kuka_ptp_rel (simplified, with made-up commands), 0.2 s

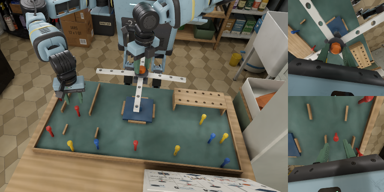R joints 111 43 -101 87 -87 81 29, 543 -268 967, 0 0 -100, 26 -97 0, 42. L joints 143 8 -116 86 -53 76 110, 469 7 1125, 0 0 -100, -70 72 0, 40. Torso joints 471. Base. Camera 1061 30 1630, -66 -1 -75, -8 99 7

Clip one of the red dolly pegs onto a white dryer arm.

R: PTP_REL {A1 0.03, A2 0.05, A3 0.00, A4 0.08, A5 -0.01, A6 0.00, A7 0.03}
L: PTP_REL {A1 2.07, A2 -1.07, A3 -2.86, A4 0.13, A5 2.81, A6 -1.99, A7 18.23}
